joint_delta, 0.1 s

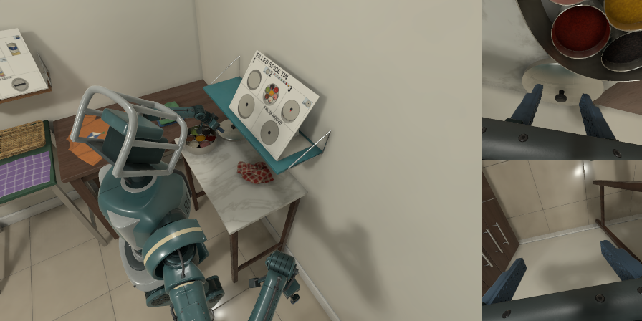R joints 89 102 -87 135 86 -83 33, 302 -388 204, 17 0 -99, 0 100 0, 110. L joints 41 75 -55 86 64 -44 23, 530 518 90, 57 9 -82, -12 99 3, 55. Torso joints 425. Base. Camera 46 -544 1084, 34 58 -74, 86 -50 1

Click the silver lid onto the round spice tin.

L498413514456265490756500 B500500500
